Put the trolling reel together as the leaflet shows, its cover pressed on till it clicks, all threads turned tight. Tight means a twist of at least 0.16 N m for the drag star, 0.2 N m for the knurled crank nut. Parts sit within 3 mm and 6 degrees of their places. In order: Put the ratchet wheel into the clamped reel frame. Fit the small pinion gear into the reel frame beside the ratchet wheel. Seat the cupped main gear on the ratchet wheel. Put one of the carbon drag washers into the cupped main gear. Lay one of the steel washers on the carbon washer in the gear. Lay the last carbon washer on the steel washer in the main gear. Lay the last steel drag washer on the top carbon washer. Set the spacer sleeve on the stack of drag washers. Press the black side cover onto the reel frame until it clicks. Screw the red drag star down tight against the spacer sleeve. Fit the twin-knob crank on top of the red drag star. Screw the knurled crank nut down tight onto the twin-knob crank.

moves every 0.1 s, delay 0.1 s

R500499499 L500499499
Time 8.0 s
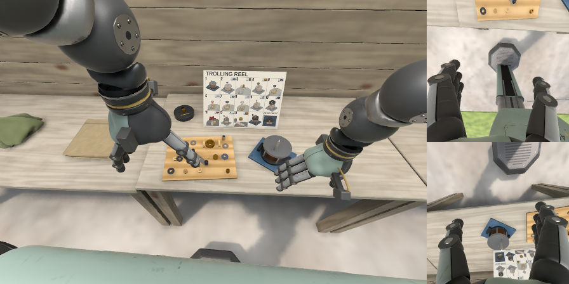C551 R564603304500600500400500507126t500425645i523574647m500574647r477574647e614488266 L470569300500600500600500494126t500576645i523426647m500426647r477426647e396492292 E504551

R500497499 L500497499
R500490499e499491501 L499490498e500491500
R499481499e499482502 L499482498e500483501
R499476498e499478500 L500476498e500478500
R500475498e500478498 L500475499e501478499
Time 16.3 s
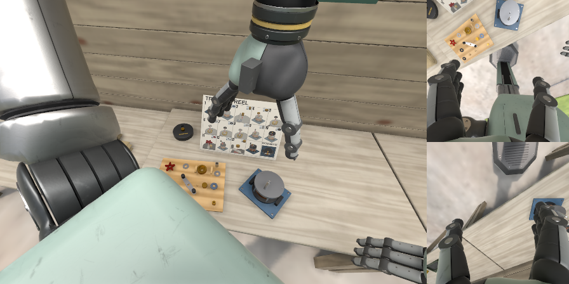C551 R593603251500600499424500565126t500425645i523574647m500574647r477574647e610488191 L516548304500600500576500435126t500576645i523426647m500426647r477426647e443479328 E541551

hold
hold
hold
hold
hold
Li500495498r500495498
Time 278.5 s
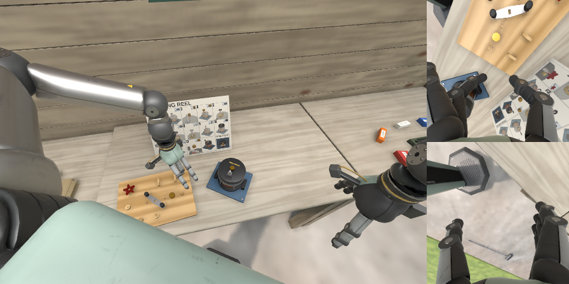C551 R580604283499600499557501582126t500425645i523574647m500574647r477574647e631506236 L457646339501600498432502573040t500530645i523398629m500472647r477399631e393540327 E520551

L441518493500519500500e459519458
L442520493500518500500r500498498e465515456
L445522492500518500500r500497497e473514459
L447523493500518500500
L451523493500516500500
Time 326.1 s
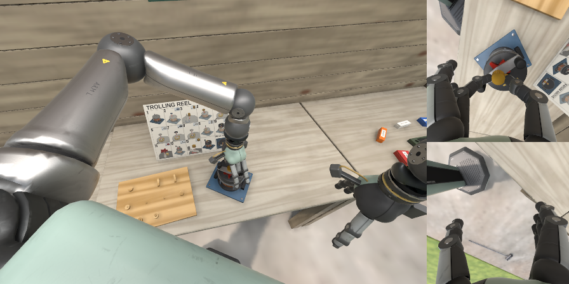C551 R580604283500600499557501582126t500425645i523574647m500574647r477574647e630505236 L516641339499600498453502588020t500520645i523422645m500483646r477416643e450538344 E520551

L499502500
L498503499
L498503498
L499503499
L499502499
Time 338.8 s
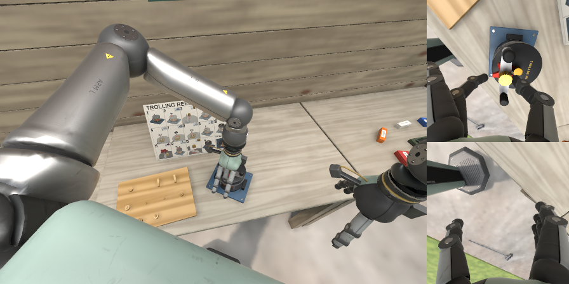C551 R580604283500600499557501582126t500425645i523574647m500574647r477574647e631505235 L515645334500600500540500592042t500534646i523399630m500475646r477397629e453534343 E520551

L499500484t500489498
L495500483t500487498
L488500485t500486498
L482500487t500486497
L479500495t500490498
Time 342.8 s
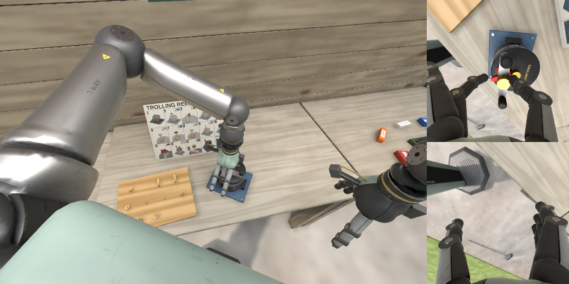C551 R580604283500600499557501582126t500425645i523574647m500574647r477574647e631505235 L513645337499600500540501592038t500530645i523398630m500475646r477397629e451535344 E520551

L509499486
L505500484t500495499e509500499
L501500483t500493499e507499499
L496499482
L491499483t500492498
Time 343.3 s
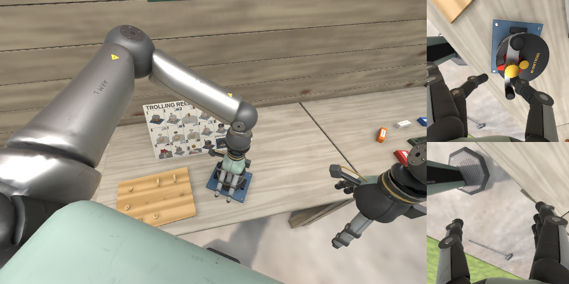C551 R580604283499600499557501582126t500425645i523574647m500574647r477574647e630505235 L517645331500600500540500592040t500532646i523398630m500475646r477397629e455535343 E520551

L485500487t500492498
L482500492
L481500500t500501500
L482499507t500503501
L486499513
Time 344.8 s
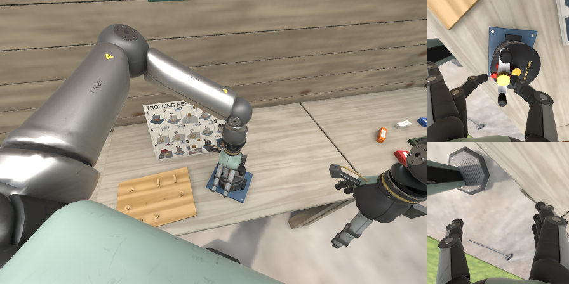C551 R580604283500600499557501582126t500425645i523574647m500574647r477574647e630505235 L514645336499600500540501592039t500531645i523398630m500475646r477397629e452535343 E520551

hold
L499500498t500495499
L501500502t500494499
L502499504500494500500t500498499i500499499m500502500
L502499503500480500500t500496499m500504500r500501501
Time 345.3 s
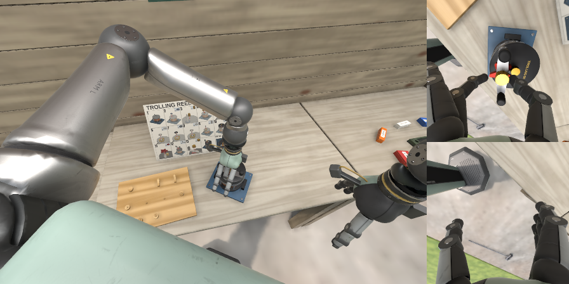C551 R580604283500600499557501582126t500425645i523574647m500574647r477574647e631505235 L515645337499600499539501592036t500528645i523398630m500475646r477397629e453535344 E520551

L500500502500467500500t500494498i500502502m500509498r500505504
L499500501500458500500t500491498i500505505m500513497r500506505
L499500500500455500500t500499501i500498498m500498501r500499499e498509501
L499500499500458500500
L499499499500468500500t500503501m500492502
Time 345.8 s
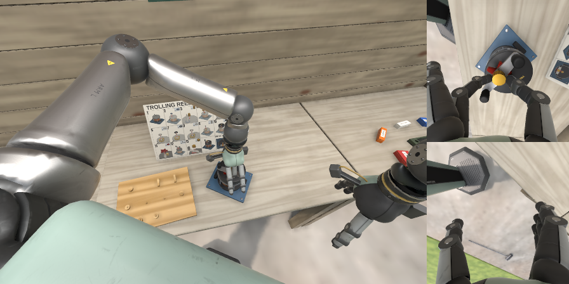C551 R580604283499600499557501582126t500425645i523574647m500574647r477574647e631505235 L516646338500600499472501596025t500523644i523401632m500481646r477400632e451539344 E520551

L499499499500484500500m500496501
Lt500501500m500499500
hold
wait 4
L499500500
Lt500498500m500502500
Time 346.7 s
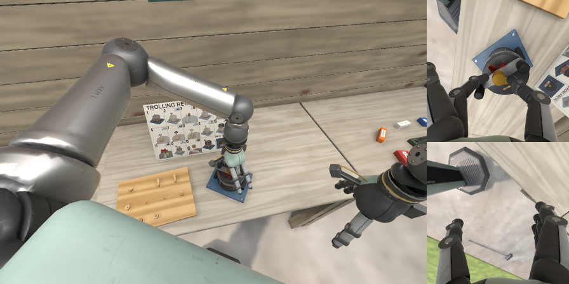C551 R580604283499600499557501582126t500425645i523574647m500574647r477574647e630505236 L515645338500600499453500588032t500526645i523397629m500476647r477398629e451541345 E520551

L499499500t500495500m500505500
Lm500505500
Lt500495500m500505500
Lt500498500m500505500
Lt500500499m500502500
Lt500486495i500503502m500521491r500502502
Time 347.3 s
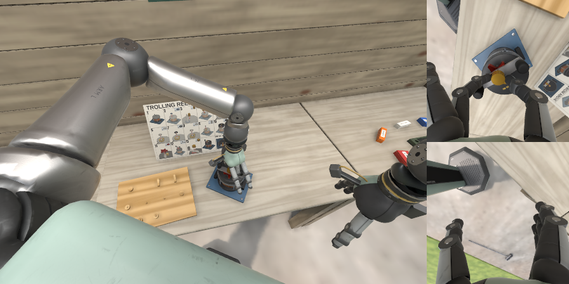C551 R580604283500600499557501582126t500425645i523574647m500574647r477574647e630505236 L515645339500600499453500588023t500522645i523397629m500481647r477398629e451541345 E520551

Lt500472486i500506505m500539476r500506505
L499500499500502500500t500462478i500506505m500550462
L499499499501514500500i500506505r500506505
L499499499501528500500i500506505r500506505
L499499499500541500500i500507505r500507505e504488499
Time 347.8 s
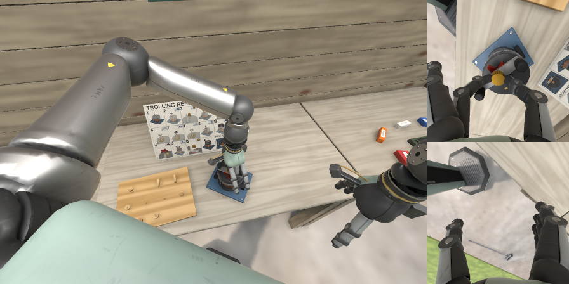C551 R580604283500600499557501582126t500425645i523574647m500574647r477574647e631505235 L515646339499600500465500594018t500519644i523404635m500484646r477404634e451541344 E520551

L499498499500550500500t500465480i500507504r500507505
L499498499500553500500i500507504
L498499499500554500500i500507504r500506504
L498499499500551499500i500507504
L498498499501546499500i500507504e506487497
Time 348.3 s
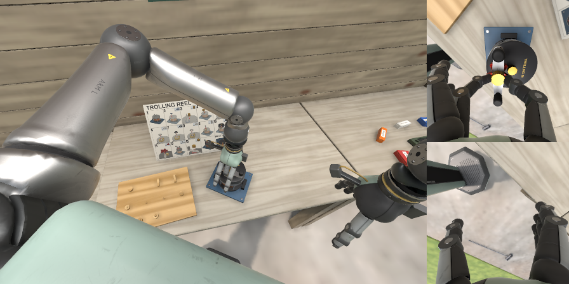C551 R580604283499600499557501582126t500425645i523574647m500574647r477574647e630505235 L515646339499600500555501584018t500519644i523414641m500483646r477413641e453535343 E520551

L498498499501539500500i500507503r500501500
L500499497500530500500
L499499498500521500500
L499499498500513499500r500503501
L499499498500510499500r500505502
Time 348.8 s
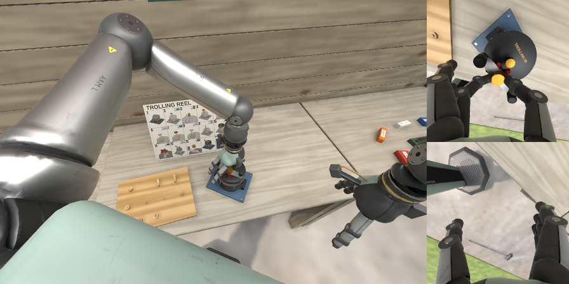C551 R580604283499600499557501582126t500425645i523574647m500574647r477574647e630505235 L515646339499600500591501541018t500519644i523422645m500484645r477415642e456530342 E520551

L498499500500496500500
Lr500505502
hold
hold
hold
Lt500481492m500529486
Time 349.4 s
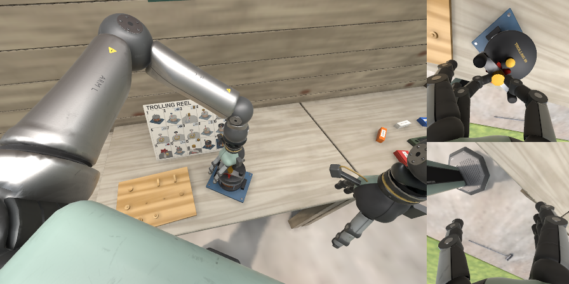C551 R580604283499600499557501582126t500425645i523574647m500574647r477574647e630505236 L515646339499600500590501543018t500519644i523422645m500484646r477422645e456530343 E520551

Lt500499500m500501500r500499500
Lt500501500m500500501
Lm500500499
L499500499t500500499m500500499
Lt500500499i500498499m500499499r500499499
Lt500504500m500496500
Lt500504500
hold
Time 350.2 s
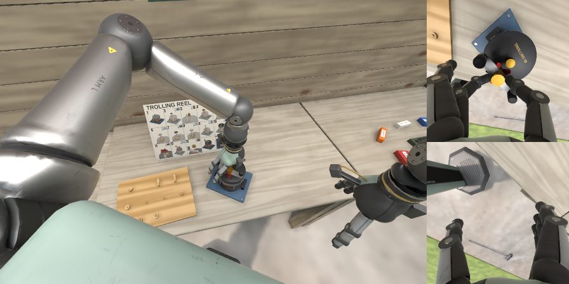C551 R580604283499600499557501582126t500425645i523574647m500574647r477574647e630505236 L515646339499600500590501543024t500522644i523421644m500480646r477421644e456530343 E520551

Li500490495m500498500r500490495
L499495499t500504500i500484491m500496500r500487493
L499487499t500507501m500492501r500483490
L494475498t500510501i500488492m500490501r500486490
L486463496t500512501i500491493m500488501r500490492
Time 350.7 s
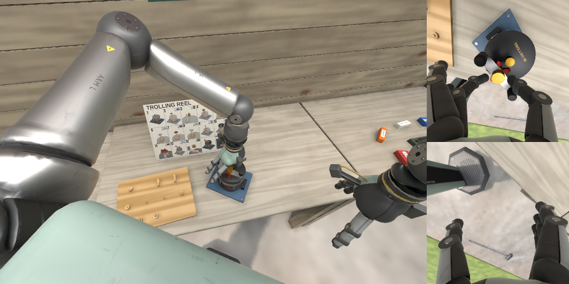C551 R580604283499600499557501582126t500425645i523574647m500574647r477574647e630505235 L515643339499600500590501543035t500527644i523408637m500475646r477408638e455529342 E520551

L479458493i500493494m500491500
L475460492i500495496r500497498e471473492
L476468492e475477491
L480475494r500496496
L485482496
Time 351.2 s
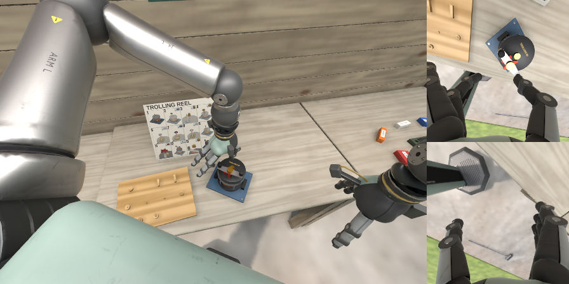C551 R580604283499600499557501582126t500425645i523574647m500574647r477574647e631505236 L506624336500600500590500543058t500539645i523397629m500463647r477400632e441515339 E520551

L490488497r500498498
L495494498
L498498498
hold
hold
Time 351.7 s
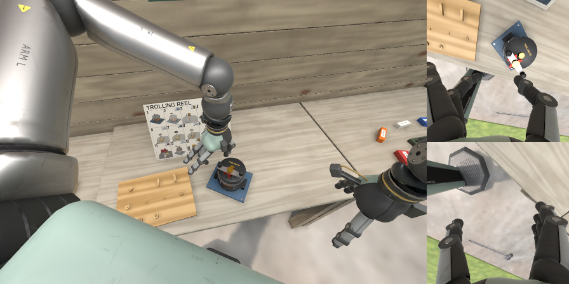C551 R580604283500600499557501582126t500425645i523574647m500574647r477574647e631505236 L501618334500600500590500543059t500539645i523397629m500463647r477397629e436512337 E520551

hold
hold
hold
hold
hold
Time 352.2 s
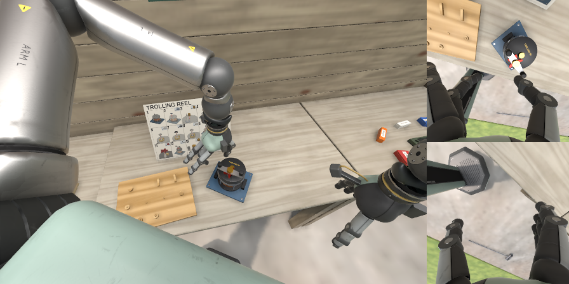C551 R580604283500600499557501582126t500425645i523574647m500574647r477574647e631505236 L501618334500600500590500543059t500539645i523397629m500463647r477397629e436512337 E520551

hold
hold
hold
hold
hold
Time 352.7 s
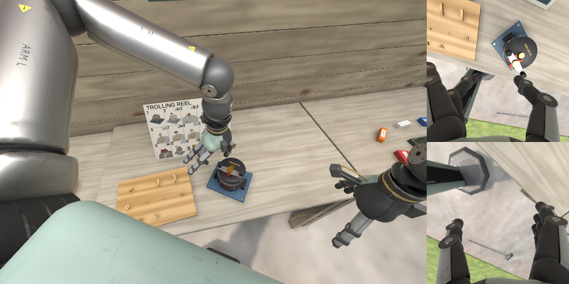C551 R580604283500600499557501582126t500425645i523574647m500574647r477574647e631505236 L501618334500600500590500543059t500539645i523397629m500463647r477397629e436512337 E520551

done
